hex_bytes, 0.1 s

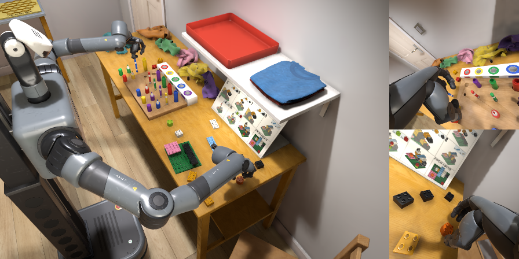R 202 994 682, 0 100 1, 93 0 35, 44, tips 17 16 124, 26 77 124, 6 77 124, -13 40 67. L -300 811 1324, -1 100 0, -32 -1 -95, 13, tips 17 -26 107, 26 -67 109, 6 -44 75, -13 -40 67. Base. Camera 1045, 0 72 69, 100 -1 0

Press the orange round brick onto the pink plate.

8007FC8648008008008A7800800800800800800800800800800800800800800800800800800DE9800800800800800800800800800800800800800800800
